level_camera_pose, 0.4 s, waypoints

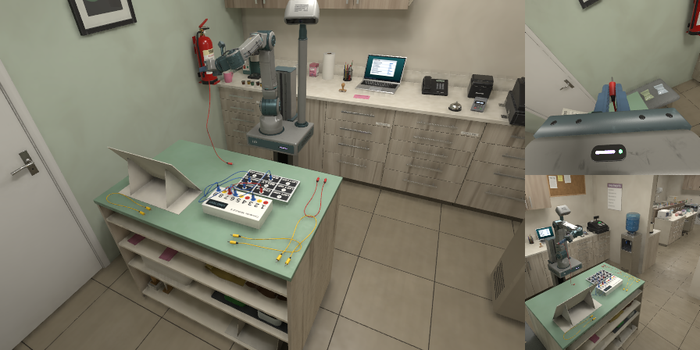R -321 449 1544, -79 31 53, 61 29 74, 11. Base. Camera 996, -3 58 81, 100 6 0
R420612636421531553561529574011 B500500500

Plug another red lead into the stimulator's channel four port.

R409592636429513570571508570000
